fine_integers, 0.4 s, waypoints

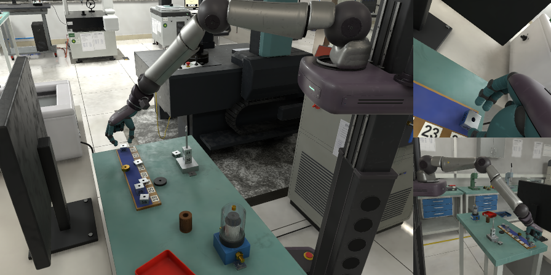R 730 -162 899, 0 0 -100, 97 25 0, 34, tips 15 22 124, 24 72 125, 6 71 126, -10 40 66, -22 39 60. Base. Camera 455 854 1455, -3 -88 -47, -100 3 1
72968,-16153,89920,19278,24781,-25,3409,1478,2233,12427,2362,7155,12502,630,7129,12550,-1009,4008,6603,-2157,3859,5996,0,0,0

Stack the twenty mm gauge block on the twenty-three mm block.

72894,-16163,88346,19286,24779,-17,3261,1473,2489,12427,2364,6907,12501,629,6870,12547,-1016,4003,6564,-2130,3856,5991,-59,8,0
